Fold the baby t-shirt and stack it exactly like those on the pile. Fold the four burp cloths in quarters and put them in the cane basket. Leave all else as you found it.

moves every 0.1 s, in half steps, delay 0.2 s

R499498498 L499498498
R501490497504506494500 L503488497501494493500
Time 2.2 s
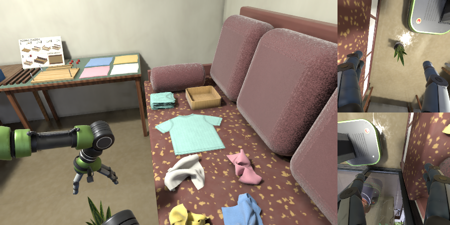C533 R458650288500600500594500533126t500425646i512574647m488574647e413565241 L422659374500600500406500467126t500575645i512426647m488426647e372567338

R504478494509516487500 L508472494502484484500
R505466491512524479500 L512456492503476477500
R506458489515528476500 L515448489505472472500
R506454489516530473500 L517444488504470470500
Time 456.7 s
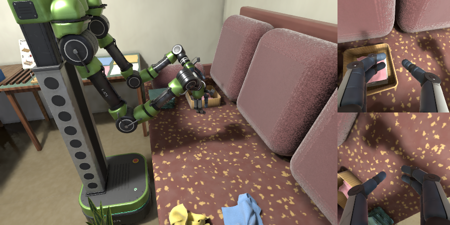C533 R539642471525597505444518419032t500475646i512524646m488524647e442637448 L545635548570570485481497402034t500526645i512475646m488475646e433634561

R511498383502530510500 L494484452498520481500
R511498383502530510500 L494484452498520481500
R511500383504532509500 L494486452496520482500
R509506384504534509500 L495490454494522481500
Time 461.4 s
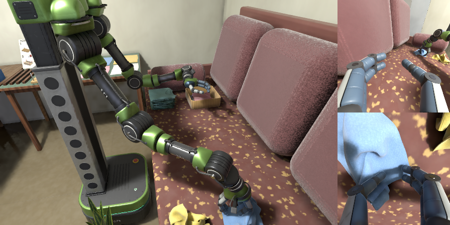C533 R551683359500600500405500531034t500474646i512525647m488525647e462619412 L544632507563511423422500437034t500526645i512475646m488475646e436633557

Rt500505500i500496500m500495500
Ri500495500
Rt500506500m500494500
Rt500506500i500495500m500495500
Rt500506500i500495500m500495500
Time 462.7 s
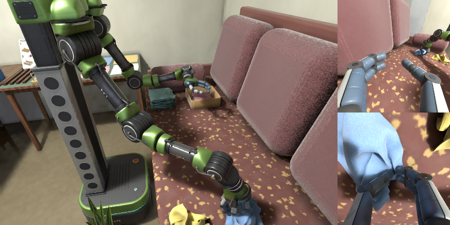C533 R551683359500600500405500531003t500491646i512512647m488511647e462619412 L544632507563511423422500437034t500526645i512475646m488475646e436633557

Rt500502499i500493499m500493499
Ri500493499m500498499
Ri500493499m500498499
Ri500493499
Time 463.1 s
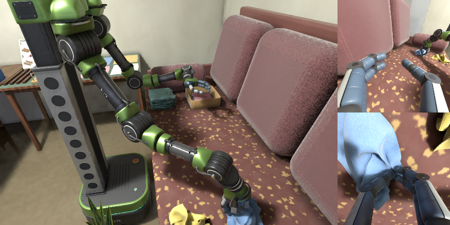C533 R551683359500600500405500531000t500492646i512508648m488508648e462619412 L544632507563511423422500437034t500526645i512475646m488475646e436633557

Ri500497499m500497499
Rt500512495i500491496m500490496
Rt500521488i500484491m500483492
Rt500527483i500478488m500478488
Ri500479488
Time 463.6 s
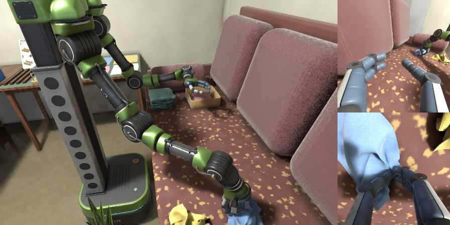C533 R551683359500600500405500531000t500495645i512506647m488506647e462619412 L544632507563511423422500437034t500526645i512475646m488475646e436633557

Rt500520487i500483490m500482490
Rt500519488
Ri500484491
hold
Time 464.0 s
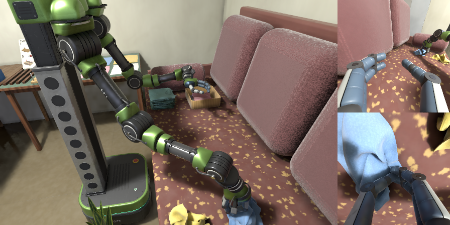C533 R551684359500600500405500531000t500501641i512501645m488502645e462619412 L544632507563511423422500437034t500526645i512475646m488475646e436633557

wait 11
R498490501
R498482501
R498474501
R497470503
R500462504t500517489
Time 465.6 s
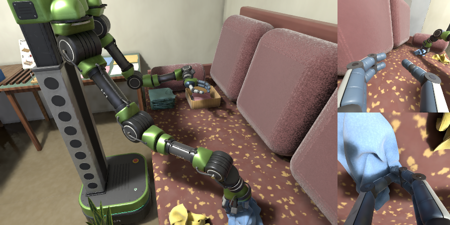C533 R551682359500600500405500531000t500501641i512501645m488502645e462620412 L544632507563511423422500437034t500526645i512475646m488475646e436633557

R501456506
R503450507
R503450507
R501464506
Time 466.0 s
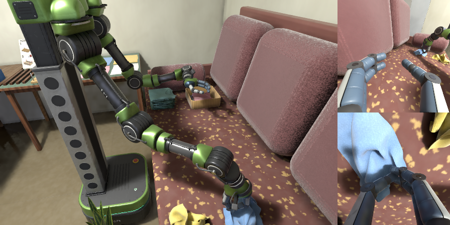C533 R551677359500600500405500531000t500501641i512501645m488502645e462620412 L544632507563511423422500437034t500526645i512475646m488475646e436633557

R500478504
Rt500513493i500488494m500488494
Rt500506497i500494497m500493497
Rt500501500i500499500m500498500
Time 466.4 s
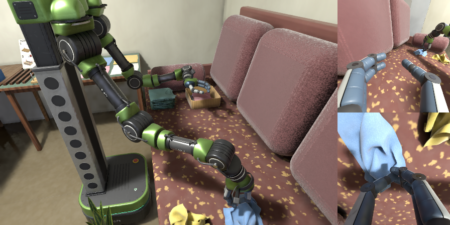C533 R552671360500600500405500531000t500501642i512501645m488502645e462620412 L544632507563511423422500437034t500526645i512475646m488475646e436633557

Rt500496502i500502501m500502501
R497500499t500494502i500504501m500504501
R498506496t500486502i500512501m500512501
R500510496t500479502i500517501m500520501
R500512496t500477501i500521501m500520500
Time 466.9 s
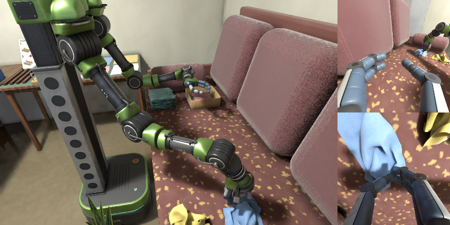C533 R552671360500600500405500531000t500497643i512504646m488506646e462620412 L544632507563511423422500437034t500526645i512475646m488475646e436633557

R500514496t500485500m500513500
R499514494499502498500
R501514493t500498500
R501514493
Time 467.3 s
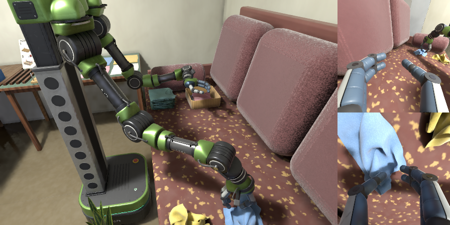C533 R552674359500600500405500531036t500473645i512525647m488526647e463619412 L544632507563511423422500437034t500526645i512475646m488475646e436633557

R500516496i500500499
R499522498t500501500i500499499m500499499
R498528501m500499500
R498530501
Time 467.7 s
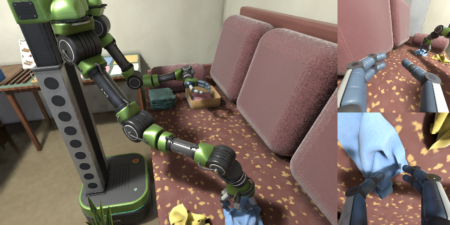C533 R552677357500600500405500531038t500472645i512527647m488527647e463618411 L544632507563511423422500437034t500526645i512475646m488475646e436633557

R498526501
R498520501
R498514501
R498510501
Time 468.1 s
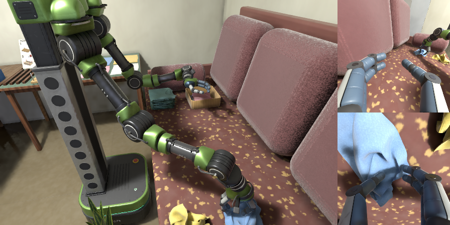C533 R552682357500600500405500532036t500473645i512526646m488526647e464618411 L544632507563511423422500437034t500526645i512475646m488475646e436633557

R496508502
Rt500500501
hold
hold
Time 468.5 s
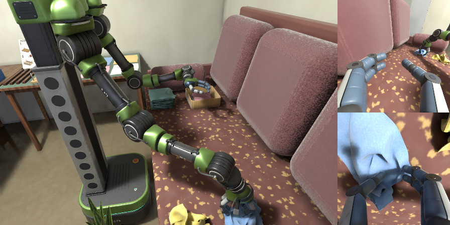C533 R553683357501600500405501531036t500473645i512526646m488526647e464618411 L544632507563511423422500437034t500526645i512475646m488475646e436633557

Rt500505500i500495500m500494499
Rm500494500
Rt500505500
Rt500505500i500495500m500495500
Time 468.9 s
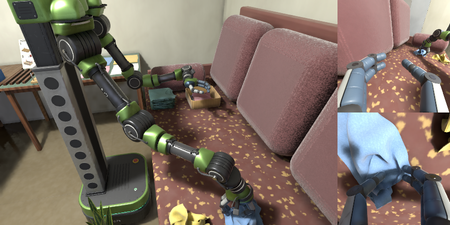C533 R553683357501600500405501531032t500475645i512524646m488523647e464618411 L544632507563511423422500437034t500526645i512475646m488475646e436633557

Rm500495500
Rt500504500i500495500m500495500
Rt500504500i500495500m500495500
Rt500504500i500495500m500495500
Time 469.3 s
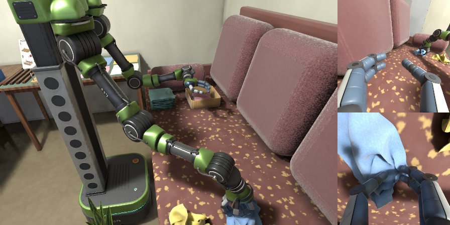C533 R553683357501600500405501531022t500479645i512519646m488517647e464618411 L544632507563511423422500437034t500526645i512475646m488475646e436633557

Rt500504500i500495500m500495500
Rt500504500i500495500m500494500
Rt500504500i500495500m500494500
Rt500504501i500495500m500494500
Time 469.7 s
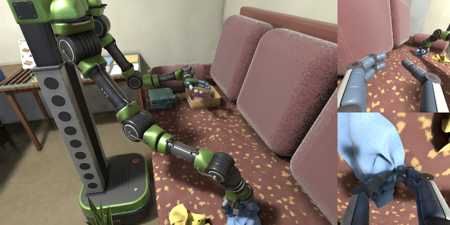C533 R553683357501600500405501531012t500483645i512513647m488512647e464618411 L544632507563511423422500437034t500526645i512475646m488475646e436633557

Rt500504501i500495500m500494500
Rt500504500i500495500m500494499
Rt500499500i500494500m500494500
Ri500494499m500495499
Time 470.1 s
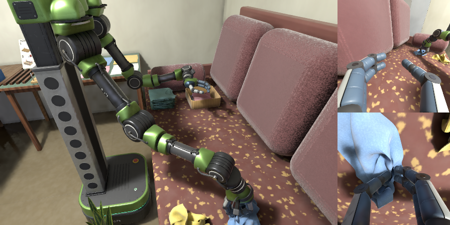C533 R553683357501600500405501532004t500486646i512509647m488506647e464618411 L544632507563511423422500437034t500526645i512475646m488475646e436633557

Ri500493499
Rt500508497i500494497m500493496
R497506503t500518492i500488493m500486492
Rt500526486i500482489m500480488
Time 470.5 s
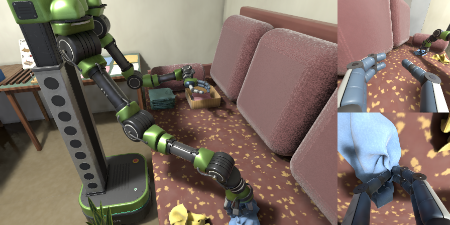C533 R552683357501600500405501532001t500485646i512504647m488503647e464618411 L544632507563511423422500437034t500526645i512475646m488475646e436633557

Rt500526486i500482489m500479488
Rt500524487i500483491m500480489
hold
hold
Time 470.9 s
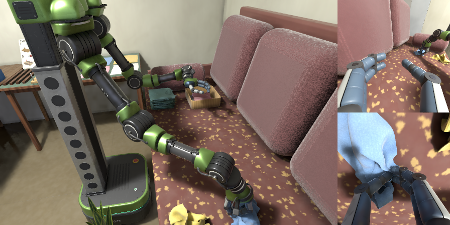C533 R553683357501600500405501531000t500488644i512501645m488502646e464618411 L544632507563511423422500437034t500526645i512475646m488475646e436633557

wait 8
R496506502
hold
hold
hold
R496502502
R496494502
R496486502
R496478502
R499470503
R500460504
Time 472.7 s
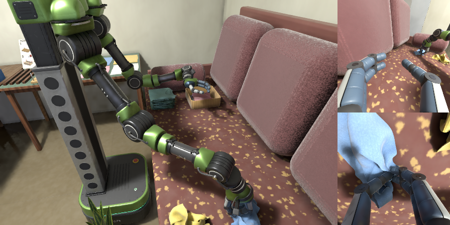C533 R552682357500600500405500531000t500488644i512501645m488502646e463618411 L544632507563511423422500437034t500526645i512475646m488475646e436633557

R501454508
R503450507
R503454507
R502466505
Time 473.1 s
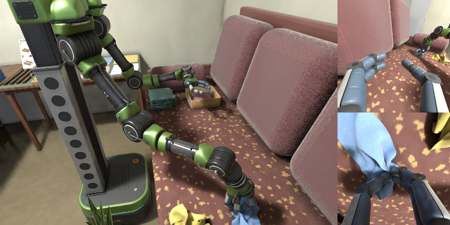C533 R553676358501600500405501532000t500488644i512501645m488502646e463619411 L544632507563511423422500437034t500526645i512475646m488475646e436633557

hold
hold
hold
hold
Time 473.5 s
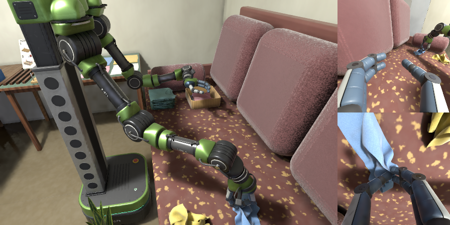C533 R553672358500600500405500531000t500488644i512501645m488502646e464618411 L544632507563511423422500437034t500526645i512475646m488475646e436633557

R498466521500488496500
R500434539500478489500
R502408554500468485500
R503400560500466485500
R504398562500464485500
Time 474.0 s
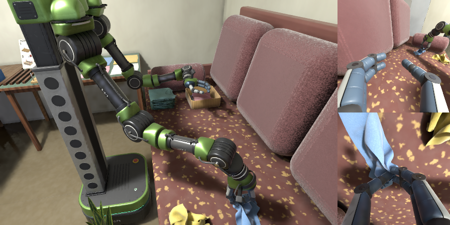C533 R554666362504600500403504525000t500488644i512501645m488502646e461621413 L544632507563511423422500437034t500526645i512475646m488475646e436633557

R504400562500464485500
R503410565499464483500
R502418567495464480500
R501426570492462477500
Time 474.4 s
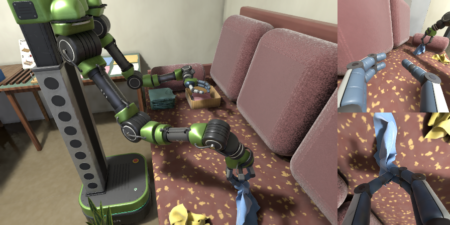C533 R555652370511599501401511508000t500488644i512501645m488501646e460622415 L544632507563511423422500437034t500526645i512475646m488475646e436633557

R501430570491462475500
R503432569491462475500
R503434569491462475500
R503434569489462476500
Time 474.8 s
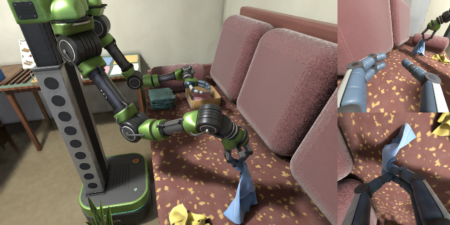C533 R556638382525597500404524484000t500489644i512500645m488501646e457626419 L544632507563511423422500437034t500526645i512475646m488475646e436633557

R503432569488462474500
R503432569488462474500
R501434570491462475500
R503434569491462475500
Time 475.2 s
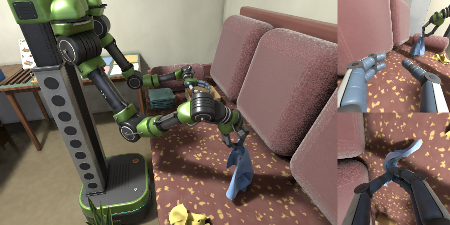C533 R557628393538593501414535463000t500489644i512500645m488501646e456627422 L544632507563511423422500437034t500526645i512475646m488475646e436633557

R503434569491462475500
R503432569488462474500
R503432569488464474500
R499438575487466475500
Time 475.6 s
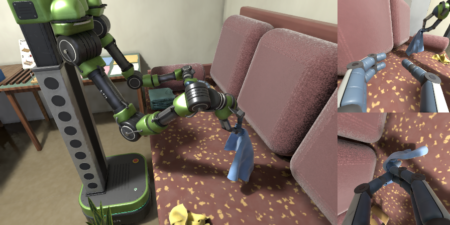C533 R558617404549587505430543444000t500489644i512500645m488501646e456628423 L544632507563511423422500437034t500526645i512475646m488475646e436633557

R498446582482468475500
R496450588480470474500
R495452590478472475500
R495454590478472475500
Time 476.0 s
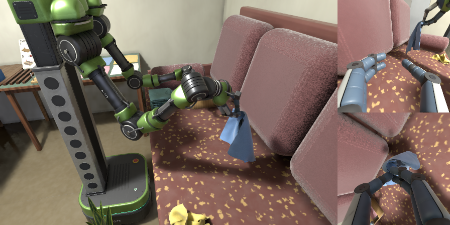C533 R559607417560580508448546428000t500489644i512500645m488501646e457628426 L544632507563511423422500437034t500526645i512475646m488475646e436633557

R495454590476474476500
R495454590476472476500
R494454588478472475500
R494454588478472475500
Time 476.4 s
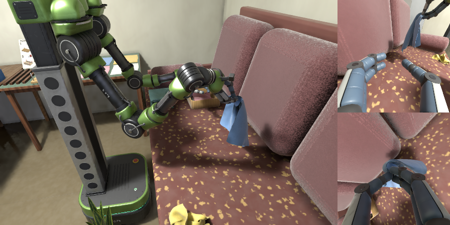C533 R559601429568573507464542417000t500489644i512500645m488501646e457629430 L544632507563511423422500437034t500526645i512475646m488475646e436633557

R494454588478472475500
R494452588477472473500
R496454588478474475500
R495464577479478479500
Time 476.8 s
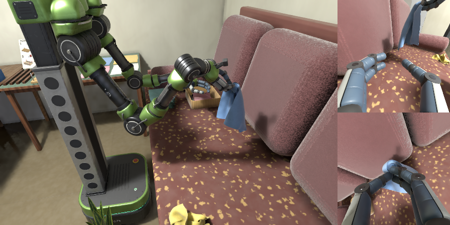C533 R558592445577563510485533407000t500489644i512500645m488501646e458629436 L544632507563511423422500437034t500526645i512475646m488475646e436633557

R495474566484484483500
R495484557485488487500
R493488553488490488500
R493490553489490490500
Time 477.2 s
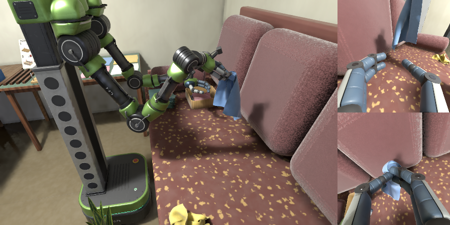C533 R558587458583555513499523403000t500489644i512500645m488501646e459628440 L544632507563511423422500437034t500526645i512475646m488475646e436633557

R494490549489492490500
R494492536
R496494520
hold
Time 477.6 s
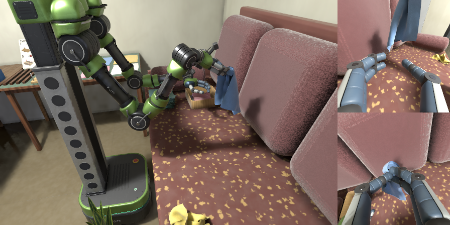C533 R558585466585551513505516402000t500489644i512499645m488501646e459629444 L544632507563511423422500437034t500526645i512475646m488475646e436633557

hold
hold
hold
hold
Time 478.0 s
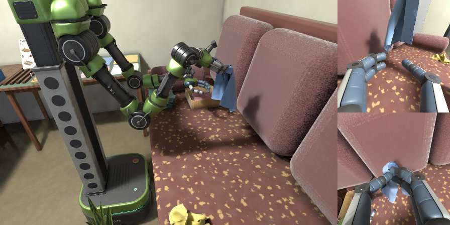C533 R558585467586550513506515401000t500489644i512499645m488501646e459629444 L544632507563511423422500437034t500526645i512475646m488475646e436633557

hold
hold
hold
hold
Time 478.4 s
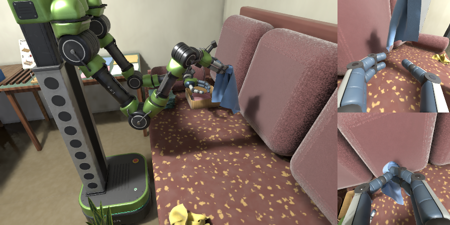C533 R558585467586550513506515401000t500489644i512499645m488501646e459629444 L544632507563511423422500437034t500526645i512475646m488475646e436633557

hold
hold
hold
hold
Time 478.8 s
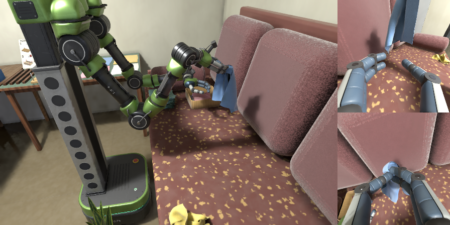C533 R558585467586550513506515401000t500490644i512499645m488501646e459629444 L544632507563511423422500437034t500526645i512475646m488475646e436633557

hold
hold
hold
hold
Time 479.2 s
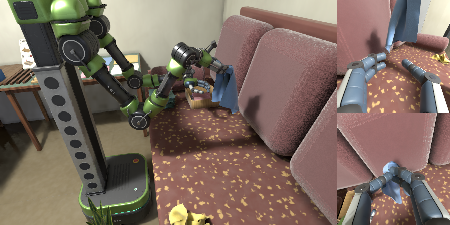C533 R558585467586550513506515401000t500490644i512499645m488501646e459629444 L544632507563511423422500437034t500526645i512475646m488475646e436633557

hold
hold
hold
hold
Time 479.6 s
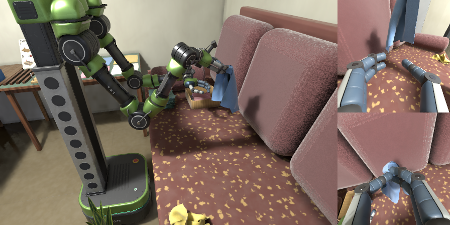C533 R558585467586550513506515401000t500490644i512499645m488501646e459629444 L544632507563511423422500437034t500526645i512475646m488475646e436633557

hold
hold
hold
hold
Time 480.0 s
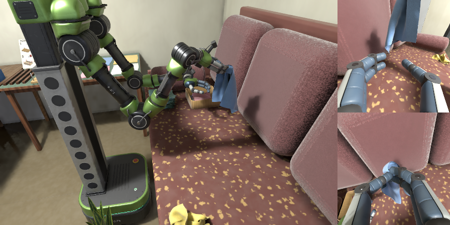C533 R558585467586550513506515401000t500490644i512499645m488501646e459629444 L544632507563511423422500437034t500526645i512475646m488475646e436633557

hold
hold
hold
hold
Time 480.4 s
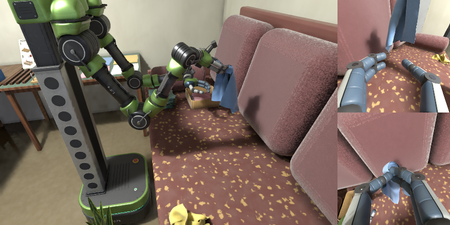C533 R558585467586550513506515401000t500490644i512499645m488501646e459629444 L544632507563511423422500437034t500526645i512475646m488475646e436633557

hold
hold
hold
hold
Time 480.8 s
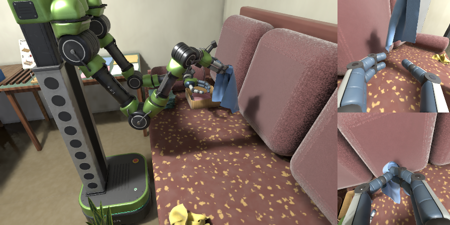C533 R558585467586550513506515401000t500489644i512499645m488501646e459629444 L544632507563511423422500437034t500526645i512475646m488475646e436633557

hold
hold
hold
hold
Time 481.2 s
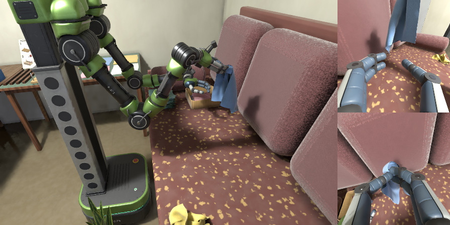C533 R558585467586550513506515401000t500490644i512499645m488501646e459629444 L544632507563511423422500437034t500526645i512475646m488475646e436633557

hold
hold
R497498503500512500500 L497498493500496500500t500499500i500501500m500501500
R497498503500526500500 L495496485500490500500t500495499i500503499m500503499
R496498506500536500500 L492496477500486500500t500498500i500501500m500501500
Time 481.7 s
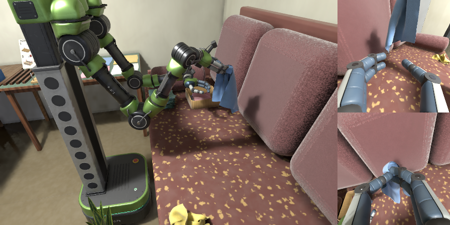C533 R558585467586550513506515401000t500490644i512499645m488501646e459629444 L544632507563511423422500437034t500526645i512475646m488475646e436633557

R494498505499540498500 L490494478500484500500t500496499i500504499m500504499
R494498507499542498500 L490496478500482500500t500502501i500499501m500500501
R494498507499542498500 L492494477500482500500
R496498506500544500500 L492496477500482500500
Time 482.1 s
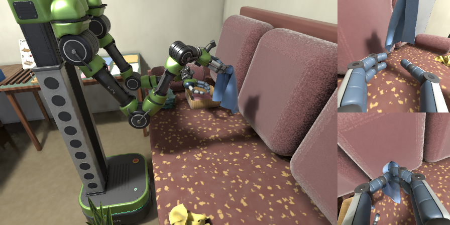C533 R558585468586550497487515402000t500489644i512500645m488501646e457630449 L543632504568511428427500431028t500523645i512478646m488477646e431635555

R496498506500544500500 L492494477500484500500t500501500
R498498505500542500500 L491494475499484498500
R496496506499542498500 L491494475499484498500
R495498504499542498500 L491496475500484500500
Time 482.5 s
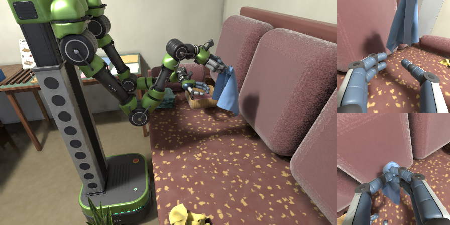C533 R557585468583550476464515408000t500489644i512500645m488501646e456630456 L542631500575511435434500425031t500525646i512476647m488476647e426637553

R495498504499544498500 L492494477500482500500
R497498503500544500500 L491494475500482500500
R498496505500542500500 L491496475500482500500
R498498505500542500500 L491494475499484498500
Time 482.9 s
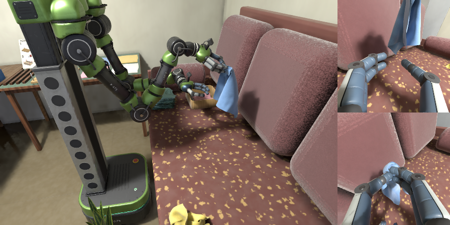C533 R557585468576550460446515417000t500490644i512500645m488502646e456629460 L542631497580511441440500420032t500525645i512476647m488476647e422638552

R498498505498542501500 L492496477500484500500
R498498505500542500500 L492494477500484500500
R498498505500542500500 L493494475500482500500
R499496503499542498500 L491496475499482498500
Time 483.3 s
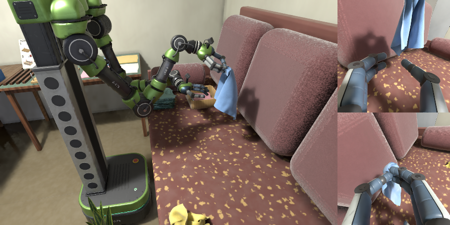C533 R557585468565550443428515432000t500490644i512499645m488502646e458626466 L541630493585511449448500414032t500525645i512476647m488476647e418639551

R499498503499542498500t500522488 L491494475499484498500
R499498503499542498500 L491496475500484500500
R500498504500540500500 L492494477500484500500
R499496503500530500500 L494496483
